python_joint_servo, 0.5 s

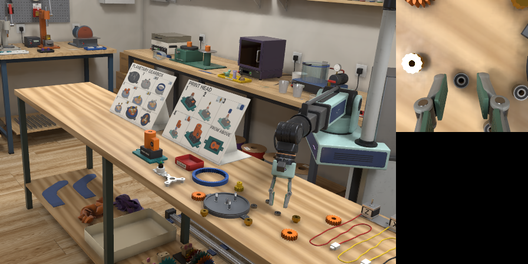R joints -63 91 71 66 5 -72 164, 332 608 46, 7 33 -94, 98 -19 1, 34. Torso joints 613. Base. Camera 503 1917 707, 8 -94 -32, -99 -10 5
arm.servo_j([-1.108, 1.584, 0.071, 0.066, 0.087, -1.255, 2.859])
arm.gripper.move(0.034)
torso.move(0.613)
base.move(0.000, 0.000, 0.000)

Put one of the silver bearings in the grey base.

arm.servo_j([-1.109, 1.566, 0.071, 0.066, 0.090, -1.238, 2.857])
